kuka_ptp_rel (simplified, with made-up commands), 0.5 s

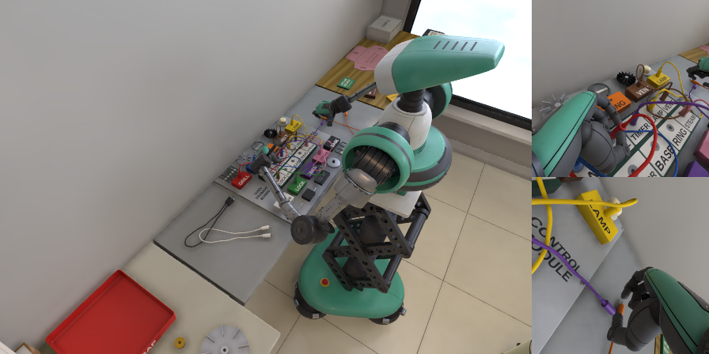R joints 65 73 -98 120 15 -67 65, 426 -340 850, 2 -42 -91, 100 2 1, 14, tips 17 27 106, 17 67 107, 6 44 74, -10 40 66, -22 39 59. L joints 20 33 -30 97 76 -54 10, 453 45 882, -31 -64 -70, -91 41 3, 2, tips 17 -35 106, 18 -58 109, 7 -46 62, -10 -43 56, -22 -42 51. Torso joints 317. Base. Camera -98 951 1942, 37 -55 -75, -83 -56 0

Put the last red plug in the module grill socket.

L: PTP_REL {A1 -0.52, A2 0.04, A3 0.01, A4 -0.22, A5 0.18, A6 0.39, A7 -0.67}
L: GRIP(0.0)
L: SET_thumb({thumb_x 0.0, thumb_y 0.1, thumb_z 1.0})
L: SET_index({index_x 0.1, index_y -1.1, index_z 0.5})
